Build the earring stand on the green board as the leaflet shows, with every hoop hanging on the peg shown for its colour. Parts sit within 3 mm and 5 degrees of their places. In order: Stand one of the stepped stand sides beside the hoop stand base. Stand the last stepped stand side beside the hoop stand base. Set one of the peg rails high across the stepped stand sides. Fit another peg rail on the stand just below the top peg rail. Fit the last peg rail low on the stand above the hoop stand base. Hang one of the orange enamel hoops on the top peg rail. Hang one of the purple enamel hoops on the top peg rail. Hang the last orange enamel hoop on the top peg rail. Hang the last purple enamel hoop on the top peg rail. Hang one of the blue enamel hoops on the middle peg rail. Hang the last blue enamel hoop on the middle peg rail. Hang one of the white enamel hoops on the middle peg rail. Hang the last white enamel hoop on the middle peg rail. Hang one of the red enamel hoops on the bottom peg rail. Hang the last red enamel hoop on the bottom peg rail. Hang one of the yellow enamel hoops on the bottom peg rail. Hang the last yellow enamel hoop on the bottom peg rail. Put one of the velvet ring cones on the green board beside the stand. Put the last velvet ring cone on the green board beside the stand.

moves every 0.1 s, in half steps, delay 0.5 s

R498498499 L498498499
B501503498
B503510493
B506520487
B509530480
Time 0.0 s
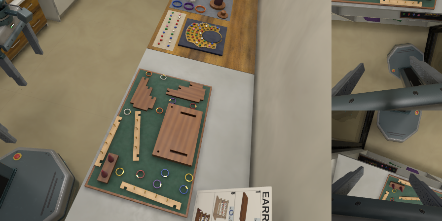C557 R411629287500600500505500600128e407594209 L400633371500600500495500400128e382585451

B512540474
B515548468
L498500503 B518555463
B520560459
B521564457
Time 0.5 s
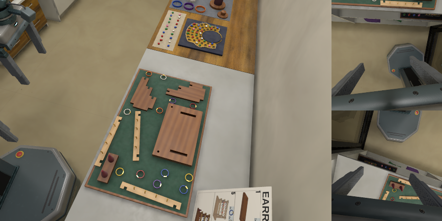C557 R412629288500600500508500600128e407594210 L403633372500600500492500400128e386585453

B521567455
B522568454
B522567454
B522565456
B520561459
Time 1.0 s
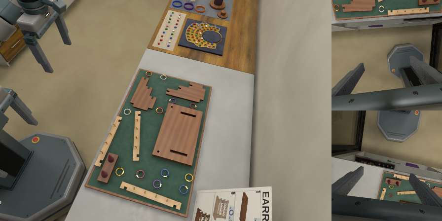C557 R419629303500600500522500598128e403594227 L423633388500600500478500402128e419585470

B518556462
B515549467
B513541472
B510532478
B507523485
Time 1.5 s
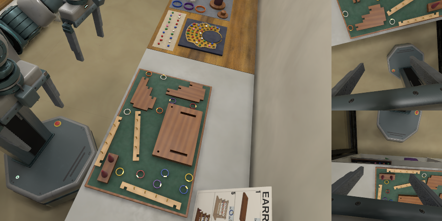C557 R429629317500600500536500593128e402594242 L445634400500600500464500407128e449585481

R495500497 B503512492
hold
hold
hold
hold
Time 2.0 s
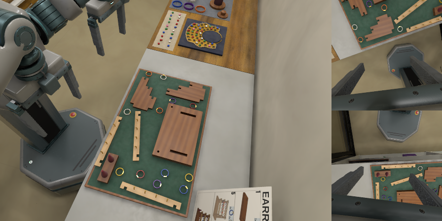C557 R437629326500600500545500589128e402594255 L461634407500600500455500411128e476585487

hold
hold
hold
hold
L501510498497494501460
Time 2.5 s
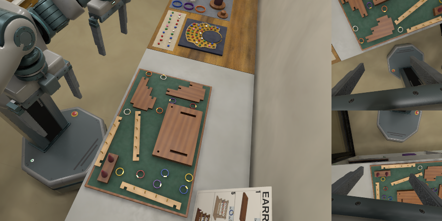C557 R437629326500600500546500589128e402594256 L462633406500600500454500411128e479585488

L509524497496484502460
L519550496492468504463
L528570495488452507500
L533586493484436509500
L537592491481426511500
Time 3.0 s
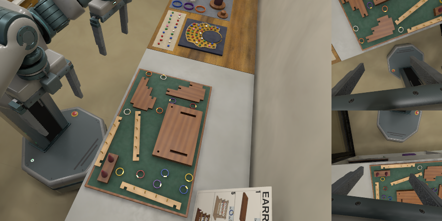C557 R438629326500600500546500589128e402594256 L462633407500600500454500411128e479585488

L537594491480422515500
L538592490481420518500e491568557
L537590491481418521500
L536588490482418524500
L536586490482420527500
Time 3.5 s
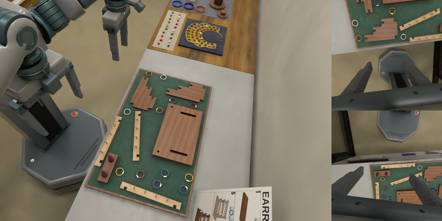C557 R438629326500600500546500589128e402594256 L467646406497600493481492402082e480592493

L536586490483420529500
L536584490484420530500
L536582490487422534500
L536578490488426535500
L534574492488430535500
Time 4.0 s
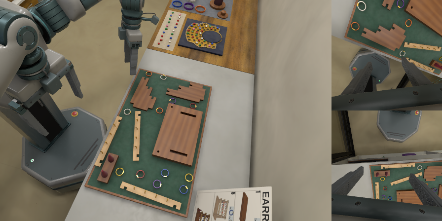C557 R438629326500600500546500589128e402594256 L476665404492597476539481410082e479606504

L529562493489442531500e487532520
L522548496492456526500
L515530496494472516500
L508516496497484508500
hold
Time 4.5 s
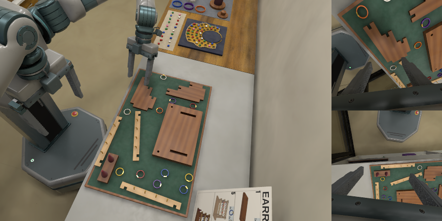C557 R438629326500600500546500589128e402594256 L483682402487591460584488447082e475619512

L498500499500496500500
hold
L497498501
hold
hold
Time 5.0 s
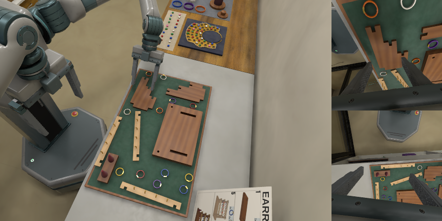C557 R438629326500600500546500589128e402594256 L488691401486587452596500470082e473624515

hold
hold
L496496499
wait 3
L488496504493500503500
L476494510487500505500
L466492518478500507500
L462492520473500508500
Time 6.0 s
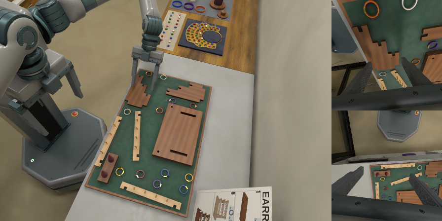C557 R438629326500600500546500589128e402594256 L487691402486587452596500472082e473624515

L470496516477500506500
L479500510484500506500
L488502504
hold
hold
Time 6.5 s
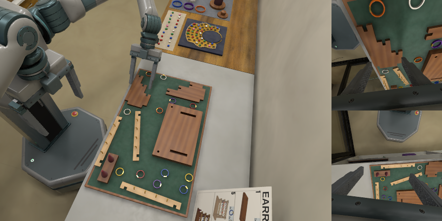C557 R438629326500600500546500589128e402594256 L484690403484582446596500471082e469627519

hold
L496508499
L497520498
L497534498
L498542499501500498500
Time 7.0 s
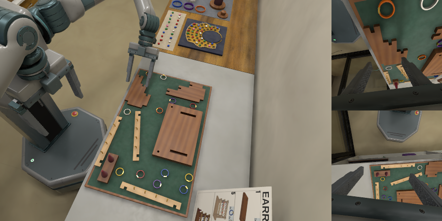C557 R438629326500600500546500589128e402594256 L481690405481576438596500471082e462631526

L497540501
L497536501
L497524501
L498516499
hold
L498502499500500500460
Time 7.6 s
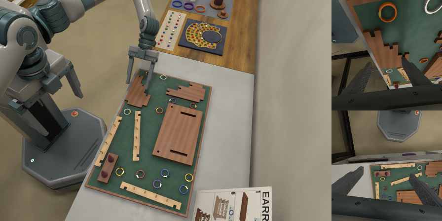C557 R438629326500600500546500589128e402594256 L481695405481576438596500471082e463631525

L497498501500500500460
L497498501500500500460
L497498501500500500490
L498496499500500500490
L498484499500500500490
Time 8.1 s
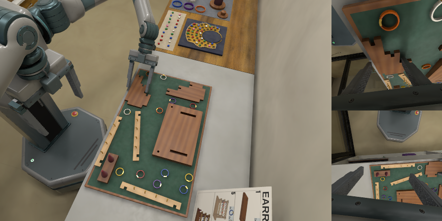C557 R438629326500600500546500589128e402594256 L481700405482577438596500471082e463632525

L498470499
L502458497498510492500
L506454494492520483500
L519454486487538469500
L531456480484550460500
L546456471480560451500e530484474
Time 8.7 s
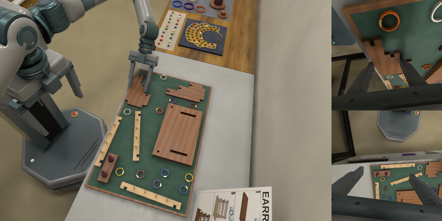C557 R438629326500600500546500589128e402594256 L481700405482577438596500471071e463632525

L554458466478564447500e536478464
L561458464477564444500e538480461
L562460465477564444500e538486461
L563462463477562444500
L565464461477562444500
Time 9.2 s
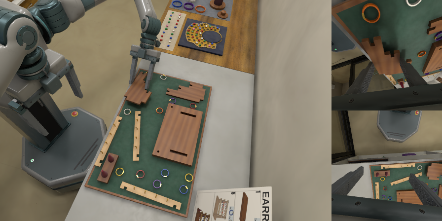C557 R438629326500600500546500589128e402594256 L484692404482576438589485456071e464631524

L567466461477562444500
L567466461479562442500
L568466459479562442500
L567470461477562441500
L568470459477562441500
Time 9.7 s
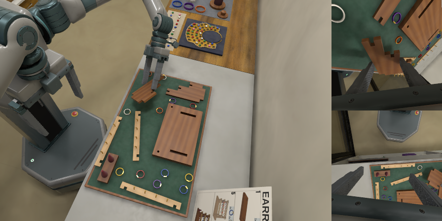C557 R438629326500600500546500589128e402594256 L496684397481574435549450429071e471628517

L567472461477560441500
L568472459478560439500e538506444
L567474461478560439500e536504442
L566474460476560438500e535504441
L565478461476558438500
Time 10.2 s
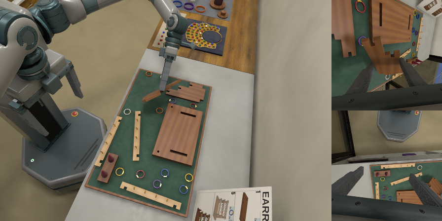C557 R438629326500600500546500589128e402594256 L510678389481571433492430429071e479627508

L565478461476558438500
L563480463476558438500
L562484462478558437500
L558490464478556437500
L550496469478554439500
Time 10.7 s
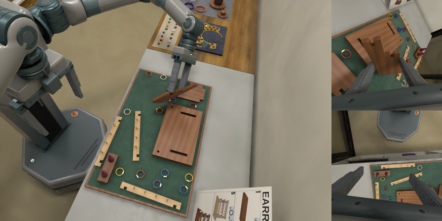C557 R438629326500600500546500589128e402595257 L526672381480569430432439459071e488629495

L542502473477550444500e519522450
L528510483482540454500
L517516490488528468500
L505518496493516481500
L499514497
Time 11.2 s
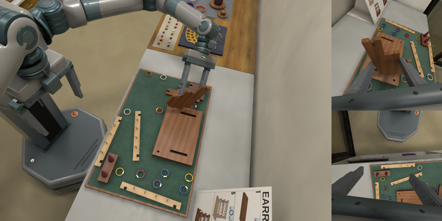C557 R438629326500600500546500589128e402594257 L538670374480566428405468497071e493632485

hold
hold
hold
hold
hold
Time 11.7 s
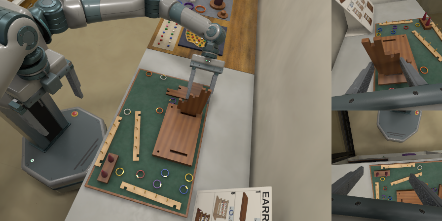C557 R438629326500600500546500589128e402594256 L545672371480564426403499526071e496637479

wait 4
L496498499501500498500
L496502499
L496506499
L497508498
L497510498
L497510498
L497510501
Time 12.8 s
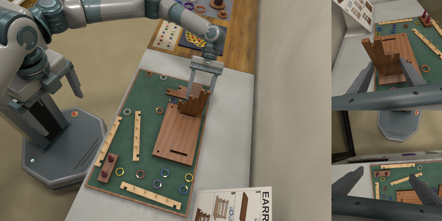C557 R438629326500600500546500589128e402594256 L545673371480564426403500526071e496637479

L497510501
L497510501
L497510501
L497510501
L497508501
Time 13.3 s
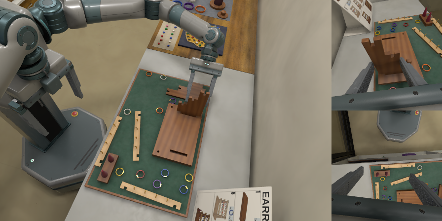C557 R438629326500600500546500589128e402594256 L545676371480565426403500526071e496638479

hold
hold
hold
hold
hold
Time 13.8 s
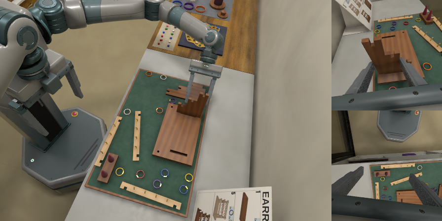C557 R438629326500600500546500589128e402594256 L545679371480564426403500526071e496639479

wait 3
L497498501500500500511
L497496501
L501488510
L504478519
L507466533503494499500
L508462542507486500500
L508468546514464500500e480460554
L504482548521446502500e470456569
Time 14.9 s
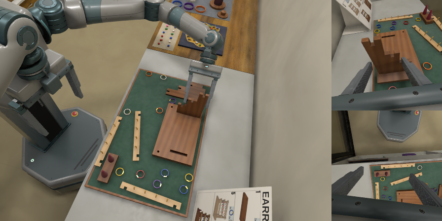C557 R438629326500600500546500589128e402594256 L545679371480564426403500526082e496640479

L496498548522428503500e462456581
L492508548521420502500e458460577
L489518545516418498500e460468570
L487522544511420498500e467474553
L485524543505422496500
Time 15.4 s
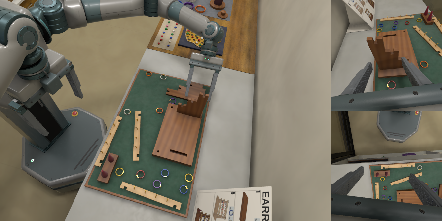C557 R438629326500600500546500589128e402594256 L546674377485567427402499519082e494636485

L485526543501422496500e481504528
L484530545497422493500e487534523
Re503504499 L483532547495418489500e496550509
L484534549490418486500
L483536551488420482500
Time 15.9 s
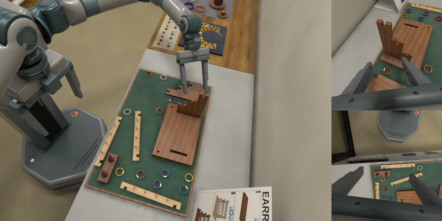C557 R438629326500600500546500589128e402594256 L545676388525576441408500461082e484627502

L484534545485430483500
L485530536487444484500
L490522525489460488500
L493514514494476491500
L494508508
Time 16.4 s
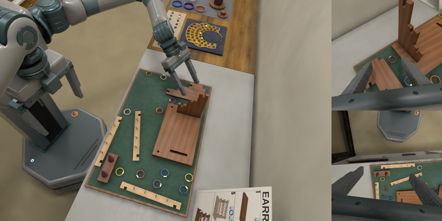C557 R438629326500600500546500589128e402594256 L542683396554574460438503421082e482633505

hold
L496500502500498500500
hold
hold
hold
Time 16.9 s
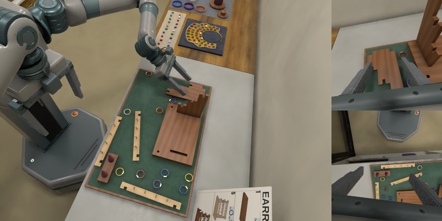C557 R438629326500600500546500589128e402594256 L540689403573565479472500404082e483640503

L498508499
L497518498
L498532496
L496538495
L497540498
L497536498
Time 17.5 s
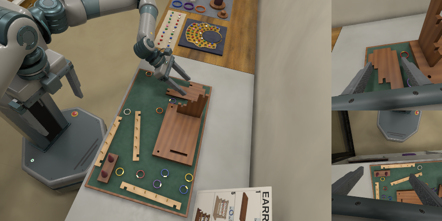C557 R438629326500600500546500589128e402594256 L539690404574564480474500403082e484641502

L497526498
L497516498
hold
L497500501500500500460
L497498501500500500460
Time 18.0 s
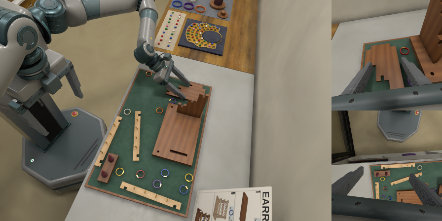C557 R438629326500600500546500589128e402594256 L539697404574564480474500403082e484644501

L497498501500500500460
L498498499500500500490e503496495
L498496499500500500490e503494495
L498484499500500500490e503488499
L494468501
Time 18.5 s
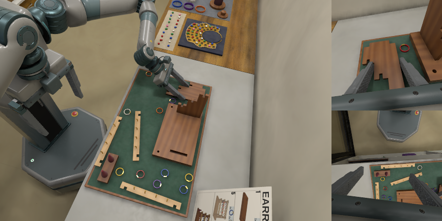C557 R438629326500600500546500589128e402594256 L539700403574564480474500403071e484646501

L476448503496498502500
L451436505490496508500
L418420500480492515500
L397410491470488523500
L388404470460482534500
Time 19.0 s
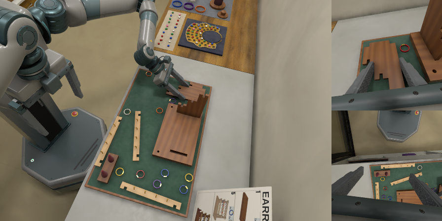C557 R438629326500600500546500589128e402594256 L539700403574564480474500403071e484645501

L391404451455478542500e515456481
L404410428450472549500e530456460
L418418414450470553500
L433426399450468556500
L446432391453466560500
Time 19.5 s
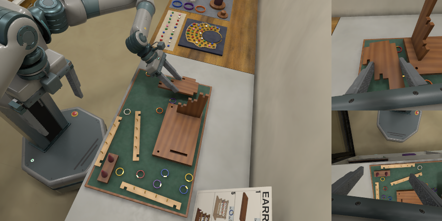C557 R438629326500600500546500589128e402594256 L527685403569568476479486403071e482640504

L459440386456466562500
L469448381459464564500e540488416
L481456378463464566500
L492464376465462566500
L504472375470462569500
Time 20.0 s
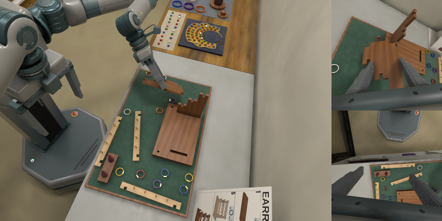C557 R438629326500600500546500589128e402594256 L509668386548579461514450415071e489631494

L517482374473462569500
L532492374478462569500
L544504378483464568500
L560518382487466566500
L575532389490468561500
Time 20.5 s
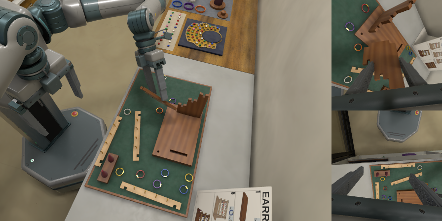C557 R438629326500600500546500589128e402594256 L506660364524583450555446436071e496630480

L586546404494472552500
L590554423496478541500e503532399
L581558448499484531500e500526418
L564552469499488519500
L542538485
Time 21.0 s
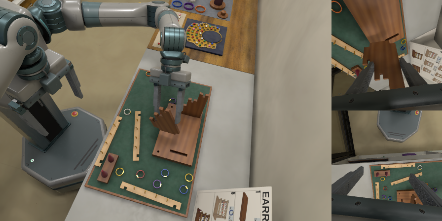C557 R438629326500600500546500589128e402594256 L516661336494580441590479463071e502637454

L521524495
hold
hold
hold
hold
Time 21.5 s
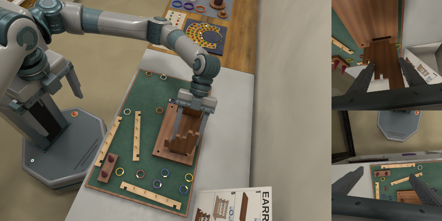C557 R438629326500600500546500589128e402594257 L531670325483577438596500473071e502641440

L496498502
L495498504500502500500
L495500504
L495504504
L496508502
L497510501
L497510501
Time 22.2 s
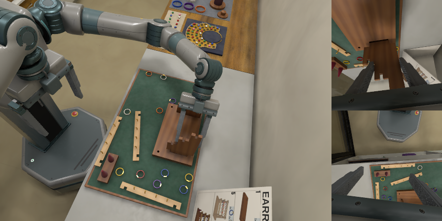C557 R438629326500600500546500589128e402594257 L533673325484577438597500474071e502643439

L497512501
L497512501
L499512502
L499510502
L499510502
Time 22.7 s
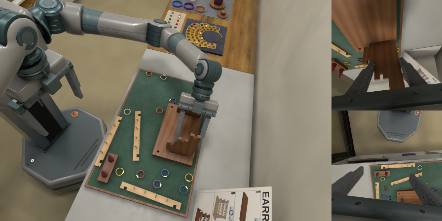C557 R438629326500600500546500589128e402594256 L532675325483577438596500473071e502643439

L497508501
hold
hold
hold
L497498501500500500511
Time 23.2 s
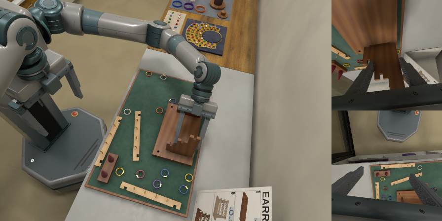C557 R438629326500600500546500589128e402594256 L532677325483577438596500473071e502645439

L499494502
L501486510
L504472519
L509452533501498498500
L517434543501498496500
L536414553503492488500
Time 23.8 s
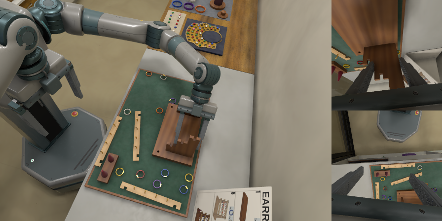C557 R437629326500600500546500589128e402594256 L532679325483577438596500473079e502646439

L561402560506486480500e504428529
L585396567510482475500
L596400565511480473500
L589416555508482477500
L569436541508486481500
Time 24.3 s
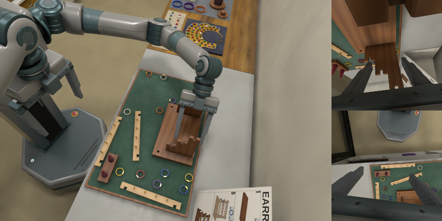C557 R438629326500600500546500589128e402594257 L534672330484577438597499474082e502643442

L543458526
L523474516503496492500
hold
hold
hold
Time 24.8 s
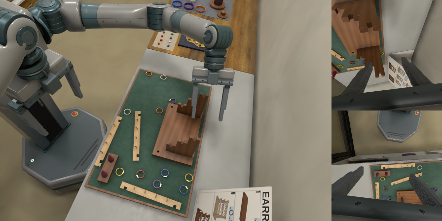C557 R437629326500600500546500589128e402594257 L549653342503581442598486484082e502628447

hold
B499504500
B497515500
B494530501
B491544501
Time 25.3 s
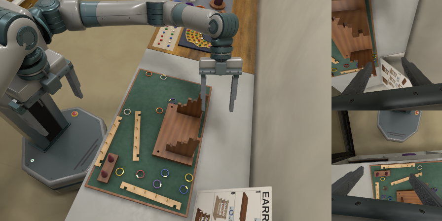C557 R438629326500600500546500589128e402594257 L555648346509582444597481488082e502625448

B488554502
B487558502
B488555502
B490547501
B493534501
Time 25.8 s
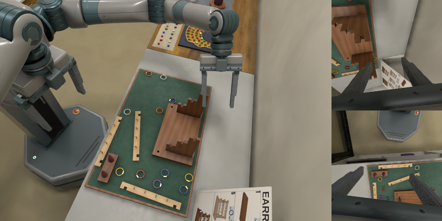C557 R440629335500600501546499589128e406594267 L558648355510583444597480488082e505624458

B496518500
hold
hold
hold
hold
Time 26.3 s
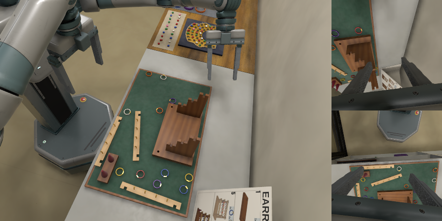C557 R448629362500600500545500589128e412594290 L565648383510582443597481488082e511625481

hold
hold
hold
hold
hold
